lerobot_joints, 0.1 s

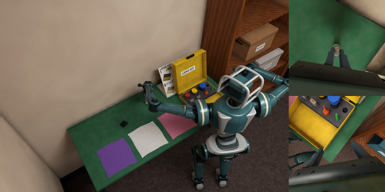R joints 80 62 -79 112 97 -70 -27, 445 -194 175, 12 42 -90, 96 -27 0, 90. L joints 93 72 -111 74 89 -65 40, 480 560 80, 15 12 -98, 60 -80 0, 17. Torso joints 435. Base. Camera -903 611 1764, 64 -2 -77, -11 -99 -7
{"right_j1.pos": 79.6, "right_j2.pos": 62.5, "right_j3.pos": -78.6, "right_j4.pos": 112.2, "right_j5.pos": 97.5, "right_j6.pos": -70.3, "right_j7.pos": -26.7, "right_grip.pos": 82, "left_j1.pos": 93.1, "left_j2.pos": 72.4, "left_j3.pos": -110.7, "left_j4.pos": 74.0, "left_j5.pos": 88.6, "left_j6.pos": -65.0, "left_j7.pos": 40.1, "left_grip.pos": 15, "t1.pos": 434.5, "forward.pos": 0.0, "left.pos": 0.0, "turn_left.pos": 0.0}

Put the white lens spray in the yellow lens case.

{"right_j1.pos": 79.6, "right_j2.pos": 62.5, "right_j3.pos": -78.6, "right_j4.pos": 112.2, "right_j5.pos": 97.5, "right_j6.pos": -70.3, "right_j7.pos": -26.7, "right_grip.pos": 82, "left_j1.pos": 96.1, "left_j2.pos": 74.3, "left_j3.pos": -109.0, "left_j4.pos": 77.1, "left_j5.pos": 87.2, "left_j6.pos": -69.4, "left_j7.pos": 41.0, "left_grip.pos": 11, "t1.pos": 434.6, "forward.pos": 0.0, "left.pos": 0.0, "turn_left.pos": 0.0}
